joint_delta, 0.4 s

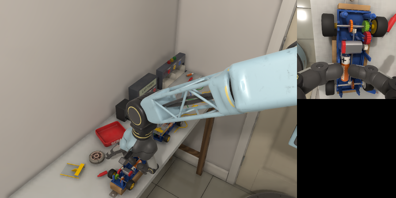R joints -87 66 -55 106 72 42 -13, 547 470 43, 18 -1 -98, 98 14 17, 6, tips 0 -18 158, 30 100 175, 0 12 160, -30 100 175. Torso joints 548. Camera 140 865 730, 54 -61 -58, -74 -67 1

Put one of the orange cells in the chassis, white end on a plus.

R498507496499510504495494t500505497i500500500m500492496r500500500
